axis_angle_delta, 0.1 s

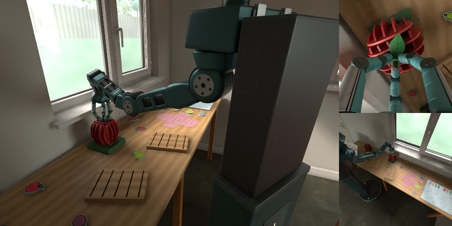R 677 180 938, 1 0 -100, -94 35 0, 14, tips 0 -16 152, 13 7 152, -13 8 152. Base. Camera -304 396 1353, 77 -51 -38, -54 -84 1

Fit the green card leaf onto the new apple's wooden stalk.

position: 0.0 0.0 0.6; rotation: -0.03 1.00 0.05 0.2; gripper: 1.5; thumb: 0.0 -0.2 0.0; index: 0.1 0.1 0.0; middle: -0.1 0.1 0.0
base: 0.0 0.0 0.0
